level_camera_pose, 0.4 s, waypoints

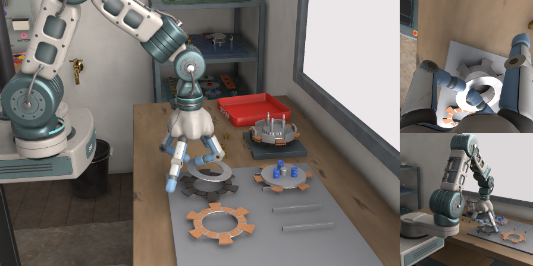R -29 523 965, 0 100 0, 94 0 -35, 11, tips 0 -14 126, 119 0 143, 0 16 129, -126 0 137. Base. Camera 582, -1 41 91, 100 2 0
R493631491500600500594500465011t500500500i500500500m500500500r500500500 B500500500

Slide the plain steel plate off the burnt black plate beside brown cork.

R495629470500600500600500509000i499500500m500497496
